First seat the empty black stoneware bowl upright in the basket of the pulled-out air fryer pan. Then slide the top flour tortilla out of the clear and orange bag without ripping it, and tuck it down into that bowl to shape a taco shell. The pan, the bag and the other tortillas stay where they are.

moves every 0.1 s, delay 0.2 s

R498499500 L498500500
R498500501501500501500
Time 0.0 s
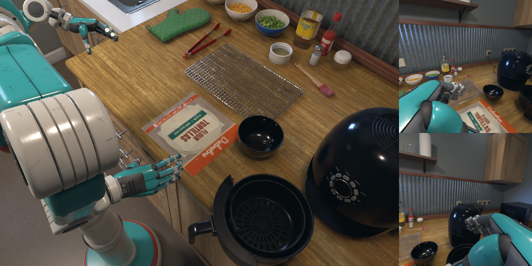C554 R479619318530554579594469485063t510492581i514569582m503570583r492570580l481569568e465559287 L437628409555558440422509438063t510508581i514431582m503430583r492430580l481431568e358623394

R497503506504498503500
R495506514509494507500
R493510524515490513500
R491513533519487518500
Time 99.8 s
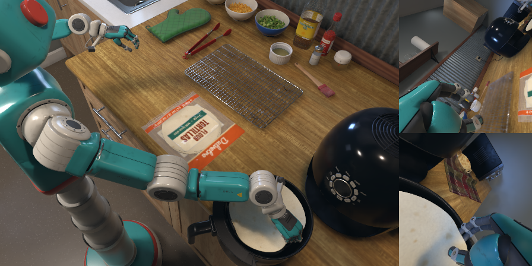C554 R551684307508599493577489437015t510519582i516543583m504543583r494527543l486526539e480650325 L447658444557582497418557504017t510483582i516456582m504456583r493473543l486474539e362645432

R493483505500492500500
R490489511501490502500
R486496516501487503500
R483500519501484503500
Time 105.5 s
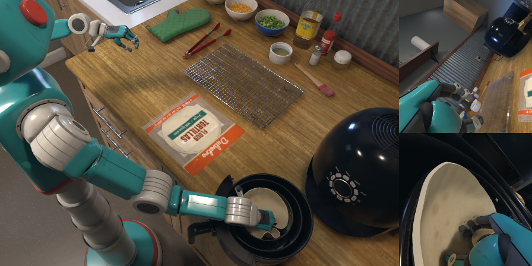C554 R541708323500599514600500501028t510512582i516550583m504550582r494527543l486526539e471662322 L447658444557582497418557504017t510483582i516456582m504456583r493473543l486474539e362645432

hold
R498499499
R498494499
R498489499
R499486500
R499484500
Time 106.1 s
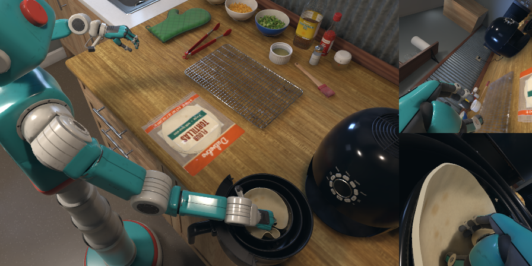C554 R540706323500599514600500501029t510512582i516550583m504550583r494527543l486526539e470663322 L447658444557582497418557504017t510483582i516456582m504456583r493473543l486474539e362645432

R498480499500502499500
R498477499500503499500
R498476500500504499500
R498475500500504499500
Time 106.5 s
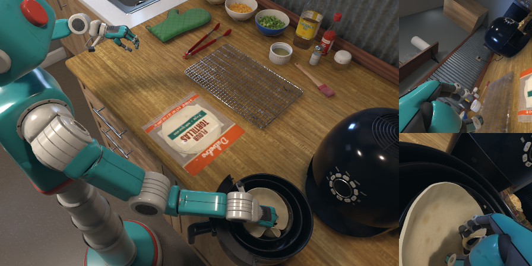C554 R540699323501599514600499499029t510512582i516550583m504550583r494527543l486526539e469664322 L447658444557582497418557504017t510483582i516456582m504456583r493473543l486474539e362645432

R497471501499502496500
R495467502497500493500
R490466503495499490500
R486466505495498488500t500494500i500506500m500505500
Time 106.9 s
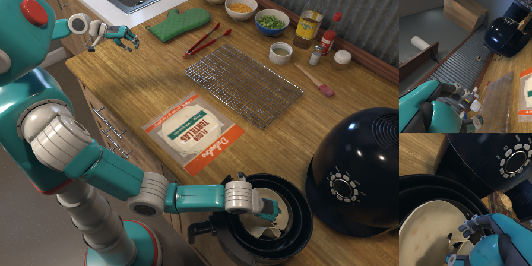C554 R540685324507599512600494495029t510512582i516550583m504550583r494527543l486526539e468665322 L447658444557582497418557504017t510483582i516456582m504456583r493473543l486474539e362645432

R478471510496496487500m500506500
R470476514497493487500
R465479516498492487500m500502500
R463481517499492487500
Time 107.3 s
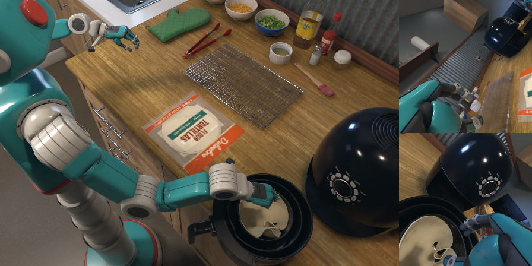C554 R533674327522597506597478500038t510507582i516555583m504555583r494527543l486526539e460671322 L447658444557582497418557504017t510483582i516456582m504456583r493473543l486474539e362645432

R462482517499493488500
R464484516499493489500e473508494
R478490510499495493500e484504491
R492496502500498497500
